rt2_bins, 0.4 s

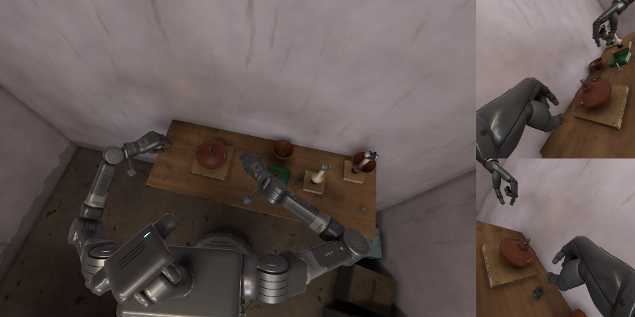R 444 -130 1012, 45 31 -84, 69 47 54, 10, tips 15 29 124, 15 65 126, 7 44 74, -10 40 66, -22 39 60. L 504 205 1011, 31 -45 -84, -48 69 -54, 9, tips 15 -29 124, 15 -64 126, 7 -43 74, -10 -40 66, -22 -39 59. Base. Camera 17 -142 1988, 42 3 -91, 6 -100 -1

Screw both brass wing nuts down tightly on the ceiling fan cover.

1 128 128 128 128 128 128 229 128 128 128 128 128 128 128 128 128 128 128 128 128 128 128 128 128 128 128 128 128 229 128 128 128 128 128 128 128 128 128 128 128 128 128 128 128 128 128 128
